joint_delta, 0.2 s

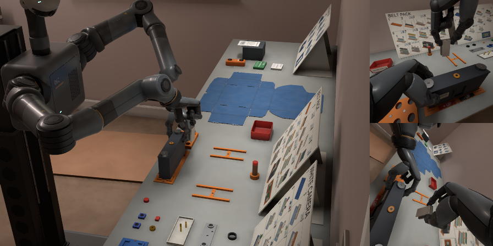R joints 71 62 -64 118 70 -52 8, 583 -26 1011, 26 -5 -96, 42 90 7, 9, tips 17 27 123, 25 61 125, 6 44 63, -13 42 57. L joints 101 71 -110 117 -125 24 -77, 516 49 918, -1 -51 -86, -100 4 -1, 34, tips 16 -19 123, 26 -70 124, 6 -69 124, -14 -43 56. Torso joints 612. Base. Camera 929 -1412 1789, -23 85 -47, 97 24 -3

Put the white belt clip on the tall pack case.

R480548512595501506510491t503512497i499488496m500501500r500501500 L497498501499496501503485t502468491i500515496m500517493r500500500 B500500500
